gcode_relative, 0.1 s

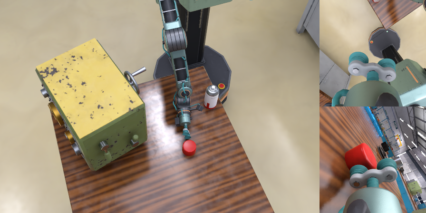R 740 -354 894, 97 -24 -6, -1 -26 96, 40. L 458 -28 1421, 0 -3 -100, -76 -65 2, 40. Camera 1464 -715 2539, -48 15 -86, 32 95 -1

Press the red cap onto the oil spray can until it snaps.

T1 G91 G1 X3.4 Y-0.6 Z-1.7
